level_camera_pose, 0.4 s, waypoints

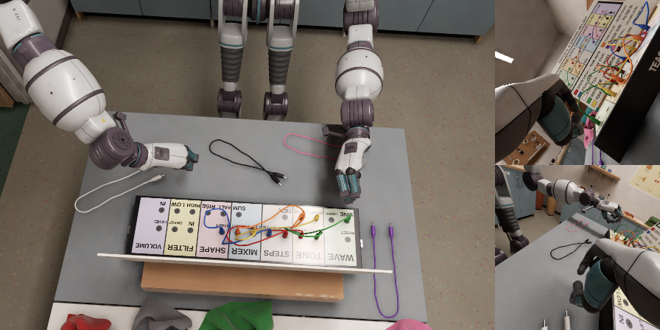R -173 1123 534, 6 98 17, 100 -6 0, 7, tips 25 39 133, 26 78 135, 9 54 93. L 313 1072 404, 21 56 -80, 44 68 59, 0, tips 24 -46 133, 27 -71 135, 9 -54 93. Base. Camera 1194, 2 90 43, 100 -3 0
R457781384506598517600494500007t500500500i500500500m500500500 L578768351521556420544568559000t500500500i500500500m500500500 B500500500

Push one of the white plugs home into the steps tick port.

R436786389520589541592496462006 Lt499500501
